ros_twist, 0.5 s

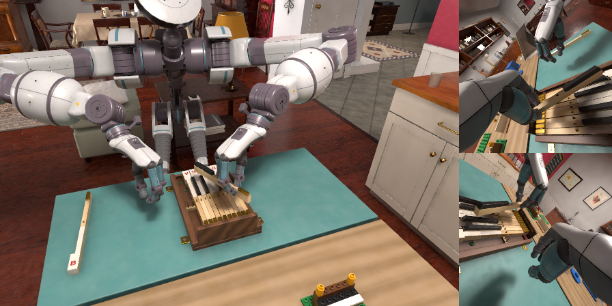R 738 -105 100, 29 -1 -96, 69 70 20, 21, tips 21 37 153, 30 78 155, 6 79 155. L 770 125 126, 22 -1 -97, -51 85 -12, 7, tips 22 -45 154, 31 -71 156, 6 -72 155. Base. Camera 1414 -12 651, -83 16 -54, 18 98 1

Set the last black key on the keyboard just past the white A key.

right_twist: {linear: {x: -0.047, y: -0.124, z: -0.008}, angular: {x: 0.30, y: -0.04, z: -0.96}}
right_gripper: {position: 0.021}
right_thumb: {thumb_x: 0.000, thumb_y: 0.000, thumb_z: 0.000}
right_index: {index_x: 0.000, index_y: 0.000, index_z: 0.000}
right_middle: {middle_x: 0.000, middle_y: 0.000, middle_z: 0.000}
left_twist: {linear: {x: 0.027, y: -0.177, z: -0.030}, angular: {x: 0.11, y: 0.16, z: -0.65}}
left_gripper: {position: 0.000}
left_thumb: {thumb_x: 0.000, thumb_y: 0.000, thumb_z: 0.000}
left_index: {index_x: 0.000, index_y: 0.000, index_z: 0.000}
left_middle: {middle_x: 0.000, middle_y: 0.000, middle_z: 0.000}
cmd_vel: {linear: {x: 0.000, y: 0.000}, angular: {z: 0.000}}
